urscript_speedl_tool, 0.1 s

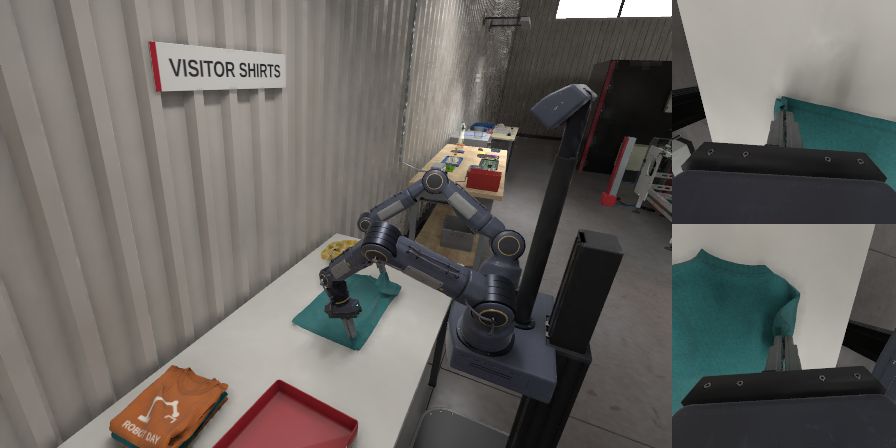R 228 766 1332, 37 92 -11, 88 -38 -28, 3. L 89 835 1007, 34 92 -18, -81 38 44, 2. Base. Camera 889, 2 39 92, 100 -4 0

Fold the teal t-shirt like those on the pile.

speedl(in_tool([0.008, -0.071, 0.014, -0.23, 0.06, -0.16]), a=5) # right
rq_move(248) # right
speedl(in_tool([-0.003, 0.029, 0.002, 0.23, 0.02, -0.01]), a=5) # left
rq_move(255) # left
set_base([0.000, 0.000, 0.00])
